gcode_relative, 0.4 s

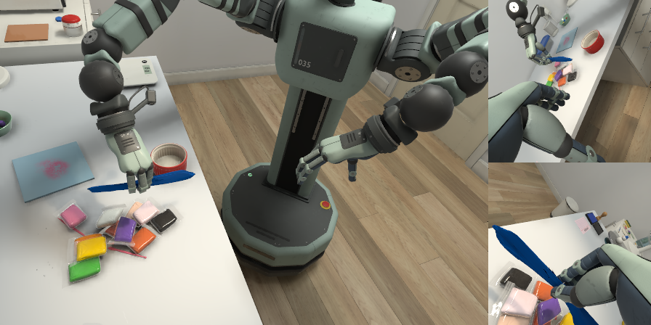R 625 -203 128, 2 3 -100, 52 86 3, 2, tips 14 28 106, 19 43 106, 4 43 106, -11 40 103. L 485 115 195, 0 0 -100, -36 93 0, 81, tips 13 10 103, 18 -89 104, 3 -90 105, -11 -91 103. Camera 950 95 623, -68 -21 -70, -40 91 11

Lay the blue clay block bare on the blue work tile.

T1 G91 G1 X-5.7 Y-76.9 Z-4.9 A0.8 B-0.7 C-12.5 S0.0
T2 G91 G1 X-14.7 Y68.1 Z9.4 A0.0 B-0.4 C14.4 S80.6
